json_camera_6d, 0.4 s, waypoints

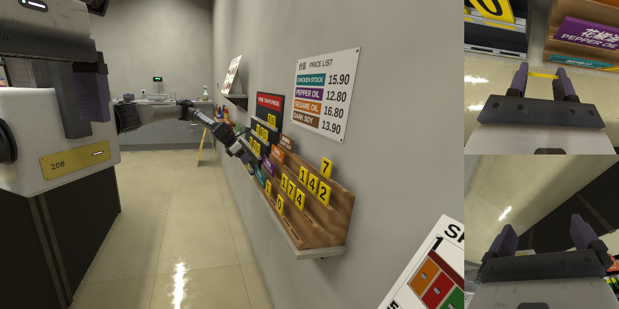R -176 -35 202, -2 95 31, -38 29 -88, 94. L 64 17 1050, 64 68 34, 17 31 -93, 45. Base. Camera 454, 2 -95 -31
{"right": {"position": [-0.176, -0.035, 0.202], "rotation": [0.926, 0.134, -0.353, -0.377, 0.285, -0.881], "gripper": 0.094}, "left": {"position": [0.064, 0.017, 1.050], "rotation": [0.746, -0.659, -0.090, 0.165, 0.315, -0.935], "gripper": 0.045}, "base": [0.000, 0.000, 0.000]}

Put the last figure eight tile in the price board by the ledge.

{"right": {"position": [-0.176, -0.035, 0.202], "rotation": [0.926, 0.134, -0.353, -0.377, 0.284, -0.882], "gripper": 0.094}, "left": {"position": [0.052, -0.022, 1.166], "rotation": [0.745, -0.660, -0.090, 0.166, 0.315, -0.934], "gripper": 0.035}, "base": [0.000, 0.000, 0.000]}
